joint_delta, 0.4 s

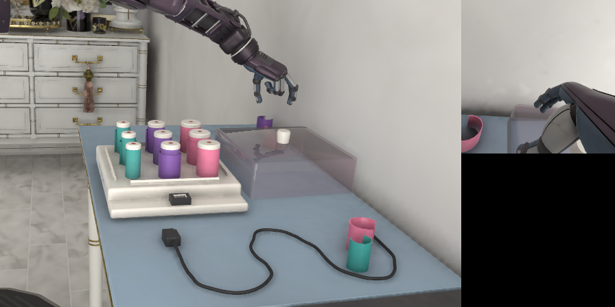R joints 98 91 -117 93 42 -50 98, 441 -575 140, 29 1 -96, 40 -91 11, 56, tips 13 5 105, 20 74 106, 5 74 105, -8 34 55, -17 33 50. Torso joints 660. Base. Camera -675 -1291 418, 77 57 -30, 61 -79 7

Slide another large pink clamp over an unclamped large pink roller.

R452335484371595472452503t500498500i500501500m500501500r500500500l500500500 B500500500
